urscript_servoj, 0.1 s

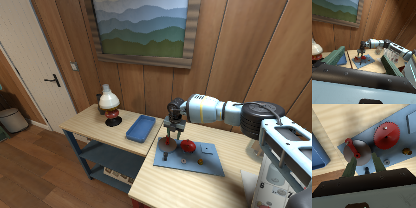R joints 100 33 -103 71 -89 75 77, 575 -254 940, 2 -2 -100, -63 -77 0, 46. L joints 61 59 0 131 -72 60 3, 367 201 1365, 45 -88 -14, -89 -46 2, 110. Torso joints 497. Base. Camera 128 -24 1446, 83 -23 -51, -27 -96 0
servoj([1.7518, 0.5757, -1.8015, 1.2365, -1.5468, 1.3167, 1.3519]) # right
rq_move(148) # right
servoj([1.0580, 1.0267, -0.0076, 2.2792, -1.2565, 1.0511, 0.0510]) # left
rq_move(0) # left
set_torso([0.497])
set_base([0.000, 0.000, 0.0000])

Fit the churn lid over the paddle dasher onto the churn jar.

servoj([1.7213, 0.4959, -1.7845, 1.1461, -1.5273, 1.3108, 1.3123]) # right
servoj([1.0584, 1.0266, -0.0079, 2.2805, -1.2569, 1.0503, 0.0522]) # left
